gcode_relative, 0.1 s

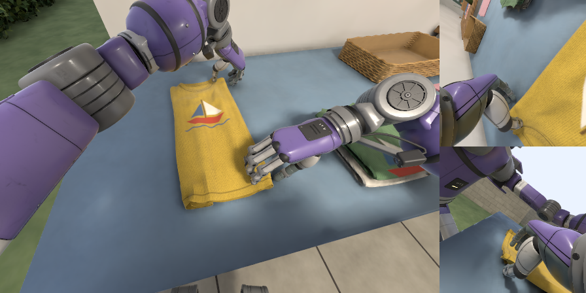R 363 -95 29, -9 39 -92, -20 89 40, 45, tips 15 16 125, 21 77 126, 4 75 125, -14 79 123. L 720 -14 27, 34 32 -88, -21 94 26, 44, tips 15 -18 124, 21 -77 126, 4 -75 126, -13 -74 123. Base. Head 0 52. Camera 206 0 326, 62 0 -79, 0 -100 0

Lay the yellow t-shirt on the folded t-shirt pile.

T1 G91 G1 X0.1 Y-1.0 Z1.0 A-0.3 B-0.3 C0.0 S51.1
T2 G91 G1 X0.0 Y-0.7 Z0.7 A-0.2 B0.0 C0.0 S51.0
T2 M100 (thumb) 0.3 -0.9 0.0
T2 M100 (index) 0.1 0.9 0.2
T2 M100 (ring) 0.2 -2.5 -0.2
